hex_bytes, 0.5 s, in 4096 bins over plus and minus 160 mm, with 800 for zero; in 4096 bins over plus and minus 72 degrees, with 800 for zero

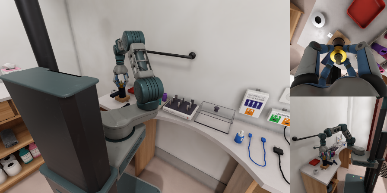R -181 412 979, 0 100 0, 75 0 -67, 42, tips 0 -31 156, 30 0 156, 0 30 157, -31 0 157. Base. Camera 1351, 1 47 88, 100 -1 0

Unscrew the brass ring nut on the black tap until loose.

8007FC7FF7FE7FC75FD6480083B7D87BA8007B48007B57B084A8007B1800800800
